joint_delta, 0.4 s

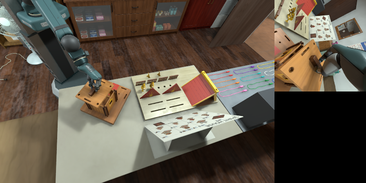R joints 16 61 53 20 -30, 825 -222 1025, 12 -35 -93, 99 14 8, 5, tips 15 31 124, 16 58 126, 6 45 63. Torso joints 706. Base. Camera 1185 -428 1588, -25 49 -84, 83 56 8

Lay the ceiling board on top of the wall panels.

R498514487495501495t502518494i504481493m500500500 B500500500
